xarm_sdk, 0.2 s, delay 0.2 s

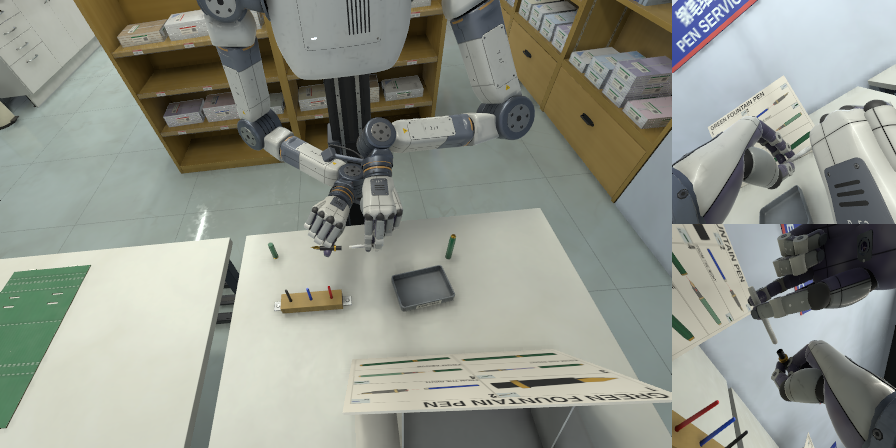R 450 -97 168, 69 -57 -44, 60 12 79, 0, tips 34 65 104, 21 41 63, 6 40 64, -10 38 59, -22 37 55. L 446 24 184, 41 -9 -91, -91 -5 -40, 1, tips 15 -37 124, 23 -53 126, 5 -53 125, -10 -42 56, -22 -41 51. Base. Camera 863 4 755, -64 -7 -76, 2 99 -11
right.set_servo_cartesian([450.0, -97.1, 167.7, 119.3, 25.4, 64.0])
right.set_gripper_position(0)
right.move_thumb(34.3, 64.7, 103.7)
right.move_index(20.6, 41.4, 63.5)
right.move_middle(5.6, 39.8, 63.8)
right.move_ring(-10.1, 37.8, 58.6)
right.move_little(-22.0, 37.2, 54.7)
left.set_servo_cartesian([445.9, 23.6, 183.7, -156.1, -6.0, -89.7])
left.set_gripper_position(12)
left.move_thumb(15.1, -36.5, 124.1)
left.move_index(23.0, -53.0, 125.8)
left.move_middle(5.1, -52.7, 125.2)
left.move_ring(-10.3, -41.7, 56.1)
left.move_little(-21.7, -41.1, 51.0)
base.move(0.0, 0.0, 0.0)

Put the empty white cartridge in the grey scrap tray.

right.set_servo_cartesian([449.8, -96.5, 167.7, 119.3, 25.4, 64.0])
right.move_thumb(29.7, 79.9, 83.8)
right.move_index(20.5, 41.5, 63.4)
right.move_middle(5.6, 39.8, 63.7)
right.move_ring(-10.2, 37.9, 58.6)
right.move_little(-21.5, 37.2, 54.8)
left.set_servo_cartesian([443.2, 102.1, 198.0, -178.0, 0.0, -105.7])
left.set_gripper_position(0)
left.move_thumb(17.1, -55.5, 117.1)
left.move_index(20.8, -42.2, 121.6)
left.move_middle(5.0, -44.2, 121.0)
left.move_ring(-10.1, -43.5, 55.4)
left.move_little(-21.6, -41.9, 51.3)
